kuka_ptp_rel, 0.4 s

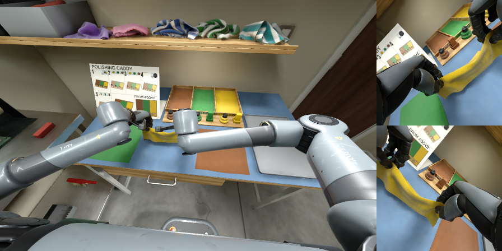R joints 70 37 -82 120 33 -86 96, 492 64 930, 2 1 -100, 100 10 2, 0, tips 18 45 120, 25 58 125, 6 54 122, -14 43 57. L joints 9 74 -26 136 38 -64 52, 501 235 929, 2 -1 -100, -99 15 -2, 0, tips 18 -45 120, 25 -61 124, 6 -61 125, -13 -55 121. Torso joints 644. Base. Head 5 49. Camera 128 7 1397, 66 5 -75, 8 -100 0

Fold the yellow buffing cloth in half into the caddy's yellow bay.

; hold
